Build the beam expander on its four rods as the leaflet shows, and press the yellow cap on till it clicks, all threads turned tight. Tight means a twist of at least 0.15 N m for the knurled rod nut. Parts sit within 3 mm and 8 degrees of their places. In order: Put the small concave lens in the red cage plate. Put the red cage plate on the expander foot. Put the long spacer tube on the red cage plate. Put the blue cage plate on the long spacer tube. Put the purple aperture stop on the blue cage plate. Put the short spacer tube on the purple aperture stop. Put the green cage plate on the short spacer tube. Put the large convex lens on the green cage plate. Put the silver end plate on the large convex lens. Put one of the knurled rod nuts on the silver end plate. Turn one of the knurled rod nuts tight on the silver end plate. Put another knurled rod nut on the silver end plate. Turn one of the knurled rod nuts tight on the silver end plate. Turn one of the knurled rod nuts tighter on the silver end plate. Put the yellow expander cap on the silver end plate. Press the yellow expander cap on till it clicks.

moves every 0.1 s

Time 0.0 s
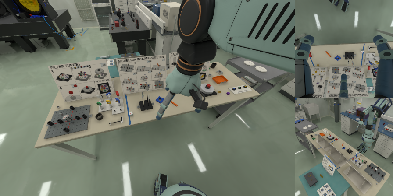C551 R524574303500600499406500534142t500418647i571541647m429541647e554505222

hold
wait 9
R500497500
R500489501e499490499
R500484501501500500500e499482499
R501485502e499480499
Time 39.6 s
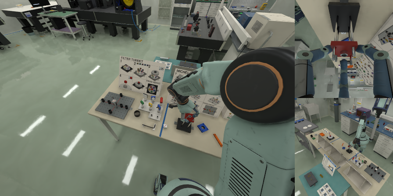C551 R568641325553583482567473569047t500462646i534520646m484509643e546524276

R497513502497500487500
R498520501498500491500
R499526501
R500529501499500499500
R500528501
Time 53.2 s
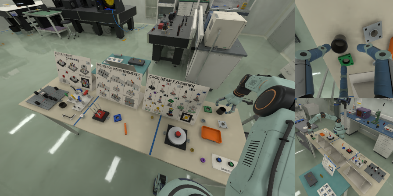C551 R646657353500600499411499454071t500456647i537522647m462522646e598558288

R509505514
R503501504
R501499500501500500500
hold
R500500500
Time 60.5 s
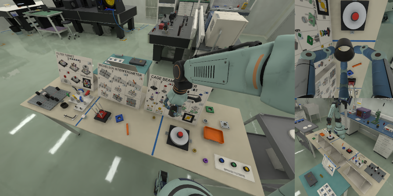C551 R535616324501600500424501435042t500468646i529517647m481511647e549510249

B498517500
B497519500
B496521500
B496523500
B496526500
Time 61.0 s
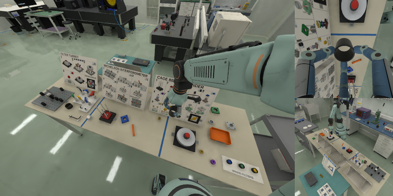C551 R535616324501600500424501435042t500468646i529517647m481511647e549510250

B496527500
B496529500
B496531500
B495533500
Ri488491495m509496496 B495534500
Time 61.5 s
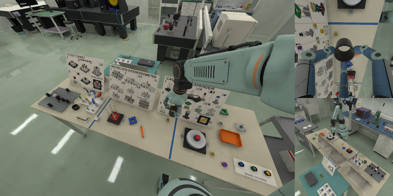C551 R535616324501600500424501435042t500468646i529517647m481511647e550510249

B495536500
B494537499
B494538499
B494539500
B494539500
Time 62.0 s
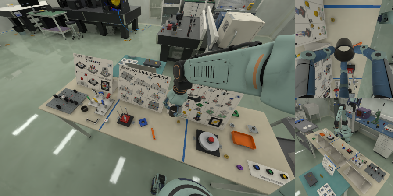C551 R535616324501600500424501435042t500468646i529517646m481511646e550510249

B494540500
B494541500
B494540500
B494540500
B494540500
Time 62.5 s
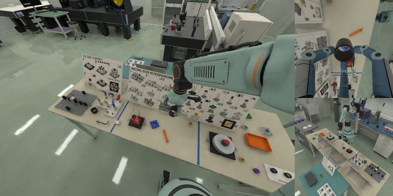C551 R535616324501600500424501435042t500468646i529517646m481511646e550510249

B494539500
B494539500
B495537500
B495538500
B494536500
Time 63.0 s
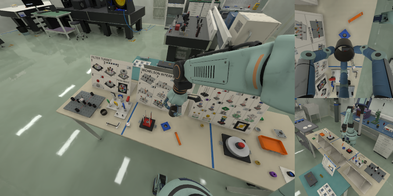C551 R535616324501600500424501435042t500468646i529517646m481511646e550510249

B494535500
B495533500
B495532500
B496530499
B496529499
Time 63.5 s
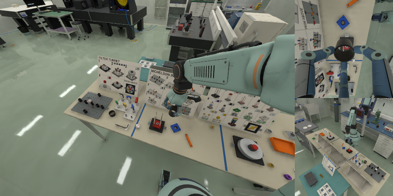C551 R535616324501600500424501435042t500468646i529517646m481511646e550510249

B496527500
B496525500
B497522500
B497520500
B497518500
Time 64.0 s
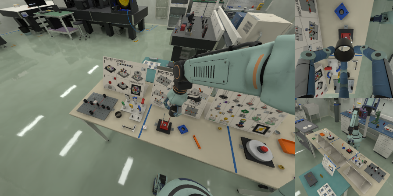C551 R535616324501600500424501435042t500468646i529517646m481511646e549510249

B498515500
B498513500
B498510500
B499508500
B499505500
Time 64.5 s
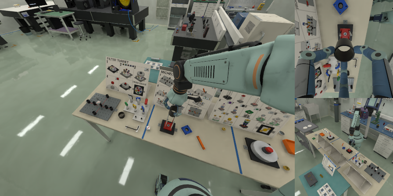C551 R535616324501600500424501435042t500468646i529517646m481511646e549510250

hold
hold
hold
hold
hold
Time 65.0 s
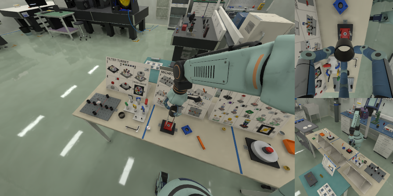C551 R535616324501600500424501435042t500468646i529517646m481511646e548510250

R501507497
R503513495500499500500
R502510497m508496497
hold
hold
hold
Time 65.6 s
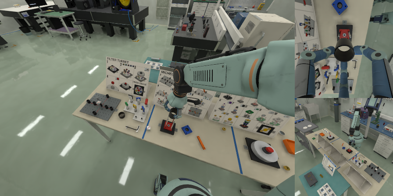C551 R536619323501600500424501435042t500468646i529517646m481511647e548510250

hold
R499501499
R498502499
R498503500
R500504500
R500505500
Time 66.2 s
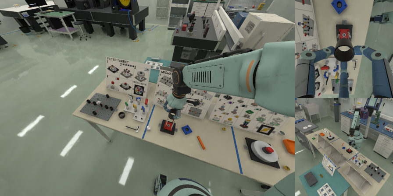C551 R535621323501600500424501435042t500468646i529517646m481511647e548510251

R500505500
R500505500
R500505500
R500505500
R500505500
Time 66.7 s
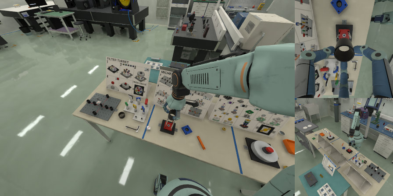C551 R535624323501600500424501435042t500468646i529517646m481511647e548511253

R500505500
R500505500
R500505500
R500505500
R500505500
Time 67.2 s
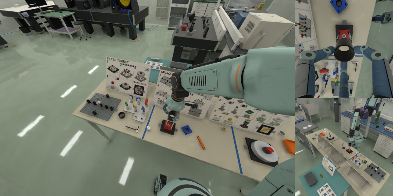C551 R535627323501600500424501435042t500468646i529517646m481511647e547512254

R500504500
hold
R500502500
hold
R500500500
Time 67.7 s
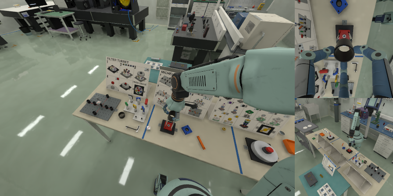C551 R535627323501600500424501435042t500468646i529516646m481511646e547512255

hold
hold
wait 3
R499494500
R499487500
R500485499
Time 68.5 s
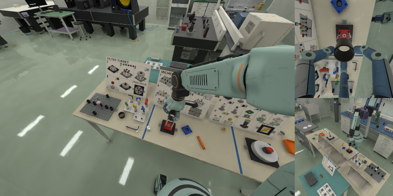C551 R535624323501600500424501435042t500468646i529516646m481511647e548511253

R500488499
R500493500
hold
hold
hold
R500500500500500499500
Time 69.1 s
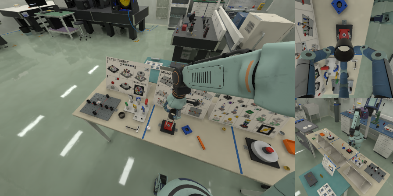C551 R535621323501600500424501435042t500468646i529516646m481511647e548510251

R500502500
R500504500
R500505500
R500505500
R500505500
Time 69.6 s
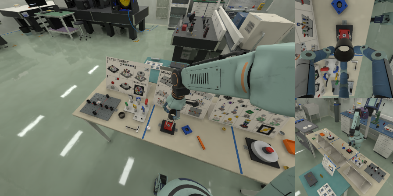C551 R535623323502600500424501435042t500468646i529516646m481511647e548511252

R500505500
R500506500
R500506500501500500500
R500505500
R500505500
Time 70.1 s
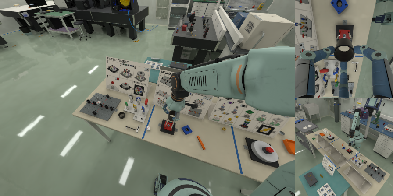C551 R535626323502600500424502435042t500468646i529516646m481511647e547511254

R500505500
R500503500
R500501500
hold
hold
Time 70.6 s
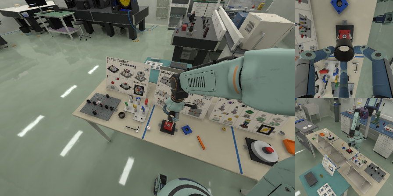C551 R535628323502600500424502435042t500468646i529516646m481511647e547512255

R500511500
R500523500
R500528501
R500529501
R500529500
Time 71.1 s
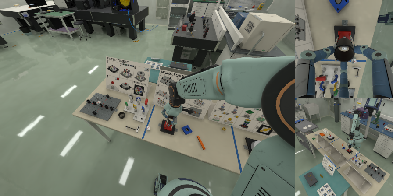C551 R535641323502600500424502435042t500468646i529517646m481511647e546515262

R499529500
R499529501
R500529500
R500525500i488492496m506496497
R499521500
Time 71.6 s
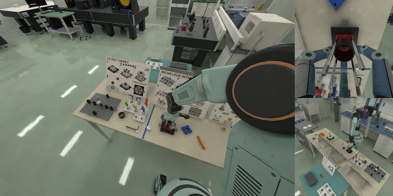C551 R535655323502600500424502435042t500468646i529516646m481511646e544521272

R500512500
R500504500
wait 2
Rt500507498i491494497m505498498
Rt500502499i497498499m502499499
Rt500499500i501500500m499500500
Rt500497500i503501500m497501500
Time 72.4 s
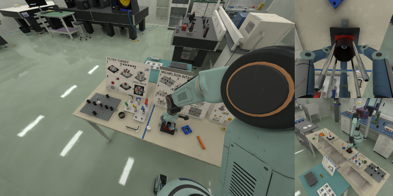C551 R535657323502600500424502435045t500466646i531517646m480511646e544523274

Rt500495500i504502500m496503500
Rt500492500i507504500m486508500
Rt500496500i504503500m488507500
Rt500499500i500500501
hold
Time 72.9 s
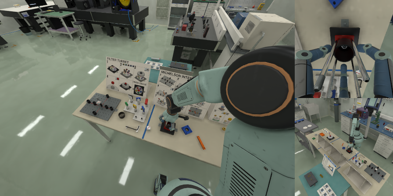C551 R535657323502600500424502435063t500460646i535520647m467519646e544523274

Rm499501500
Ri499500500
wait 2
R500485500
R500468500
R500454500
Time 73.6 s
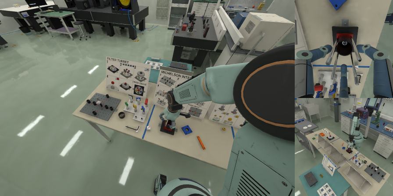C551 R535648323502600501424502435062t500460646i534520647m467519646e545519269

R501448499499501500500t500494500i505503500m494504500
R508449499499505500500t500492500i508504500m492505500
R517458498500512500500t500493500
R532476496500523501500i504502500
R546492495500532501500
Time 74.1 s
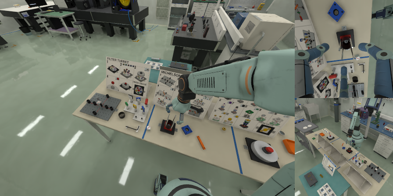C551 R545628321501600500410501456078t500453646i541523647m459524646e550511253

R553502494500536501500
R551507494500536501500
R546520494500533500500
R538536496499528500500
R525549498499518500500
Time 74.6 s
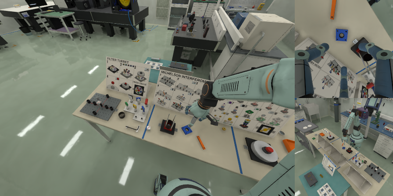C551 R569639318499600499401499514079t500452646i541524647m459524646e558513257

R512555500500508499500
R504557500
R500554499
R499543499
R499530500
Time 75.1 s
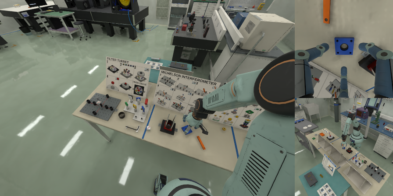C551 R571666317500600499402500517079t500452646i541524647m459524646e563525276

R500515500501500500500
R500505500
hold
hold
R499507500
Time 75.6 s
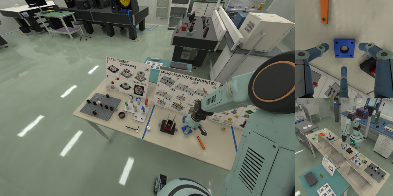C551 R571668318500600500402500518079t500452646i541524647m459524646e564528279

R499514499
R499514499
R500510499
R500505500
hold
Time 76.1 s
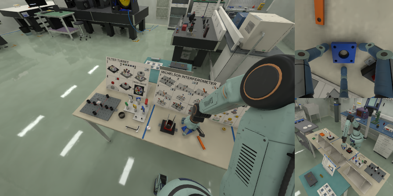C551 R571674317500600500402500518079t500452646i541524647m459524646e564531283

hold
Rt500505500i495498500m504497500
hold
Rt500505500i496498500m504497500
Rt500505500i496497500m504498500
Rt500505500i496497500m504498500
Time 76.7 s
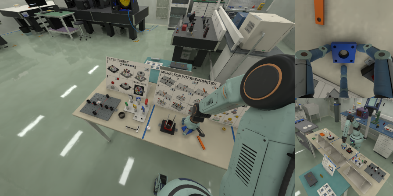C551 R571674317500600500402500518066t500459646i536521647m464521646e564531283

Rt500505500i495497500m504498500
Rt500499500i499500500m504498500
Rt500499500m504498500
Rm504498500
Rm504498500
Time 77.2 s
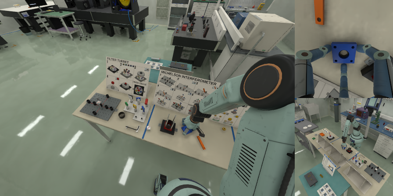C551 R571674317500600500402500518061t500459647i535521647m470518646e564531283

Rm504498500
Rm504498500
Rm504498500
Rm504497500
Rm504497500
Rt500504499i494496498m504497498
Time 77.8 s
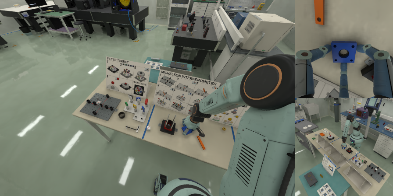C551 R571674317500600500402500518057t500459647i535521647m476514647e564531283

Rt500509498i489493497m508495496
Rt500512497i485491495m512493494
Ri487491496
Rm510495497
Rt500511498m508496498
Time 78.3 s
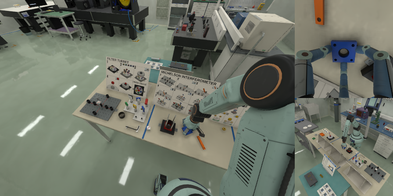C551 R571674317500600500402500518051t500461646i532520646m479512645e564531283

Ri489490497
hold
R500497500
R500484500
R500467500
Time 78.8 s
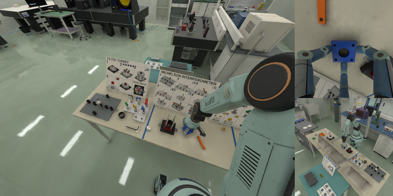C551 R571669317500600500402500518051t500462646i532520646m479512645e564529280

R500451499
R500442499i488489496m507495496
R498439500499498500500
R494439501499495499500
R481444503499487499500
